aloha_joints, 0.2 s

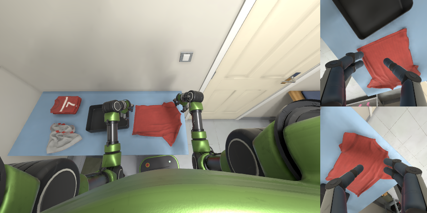R joints 6 -5 110 -153 75 -44, 483 -211 1032, 1 0 -100, -79 -62 0, 45, tips 0 -32 145, 12 31 146, -12 30 146. L joints -2 -5 110 23 -72 145, 481 170 1031, 0 0 -100, 80 -60 0, 45, tips 0 32 146, 12 -31 147, -12 -30 146. Torso joints 836. Base. Head -8 62. Camera 96 -4 1823, 46 -7 -88, -14 -99 0
[-0.032, -0.089, 1.928, 0.398, -1.264, 2.522, 0.36, 0.000, 0.032, 0.146, 0.012, -0.031, 0.147, -0.012, -0.030, 0.146, 0.104, -0.084, 1.920, -2.663, 1.317, -0.766, 0.36, 0.000, -0.032, 0.145, 0.012, 0.031, 0.146, -0.012, 0.030, 0.146, 0.836, 0.000, 0.000, 0.000, -0.141, 1.083]

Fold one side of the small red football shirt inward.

[-0.036, -0.090, 1.930, 0.395, -1.263, 2.526, 0.36, 0.000, 0.031, 0.146, 0.012, -0.031, 0.147, -0.012, -0.030, 0.146, 0.108, -0.085, 1.921, -2.661, 1.318, -0.769, 0.36, 0.000, -0.032, 0.145, 0.012, 0.031, 0.147, -0.012, 0.030, 0.146, 0.836, 0.007, 0.038, -0.080, -0.142, 1.082]
